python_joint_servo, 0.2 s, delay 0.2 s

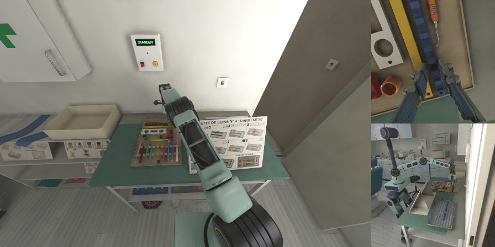R joints -25 70 -16 41 15 66 -76, 704 225 43, 8 0 -100, 100 0 8, 23. Torso joints 422. Base. Camera 2 131 683, 72 -3 -69, -4 -100 0
arm.servo_j([-0.431, 1.224, -0.285, 0.716, 0.262, 1.148, -1.328])
arm.gripper.move(0.023)
torso.move(0.422)
base.move(0.000, 0.000, 0.000)

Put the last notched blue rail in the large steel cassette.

arm.servo_j([-0.430, 1.229, -0.283, 0.711, 0.261, 1.145, -1.328])
